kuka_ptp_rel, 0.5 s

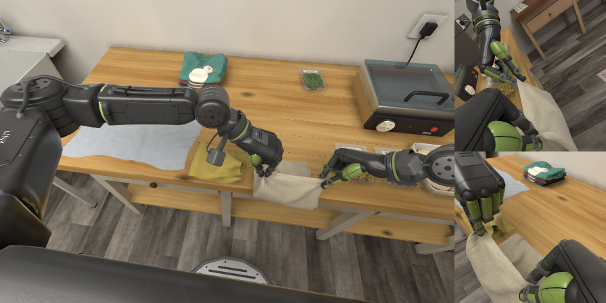R joints 86 79 -109 122 103 -32 10, 362 -197 947, -31 42 -86, 87 50 -7, 0, tips 15 43 126, 16 57 127, 6 45 63, -10 43 56, -22 42 51. L joints 76 31 -91 111 88 -46 -13, 365 -45 953, -8 -10 -99, -2 100 -10, 0, tips 16 -42 126, 16 -56 127, 7 -45 63, -10 -43 56, -22 -41 51. Torso joints 470. Base. Head 8 56. Camera 105 9 1426, 55 8 -83, 14 -99 0

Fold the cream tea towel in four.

R: PTP_REL {A1 -1.24, A2 -9.61, A3 1.41, A4 -10.97, A5 5.44, A6 -4.90, A7 0.45}
L: PTP_REL {A1 -3.72, A2 -2.55, A3 3.40, A4 -13.80, A5 13.29, A6 -5.12, A7 -13.56}
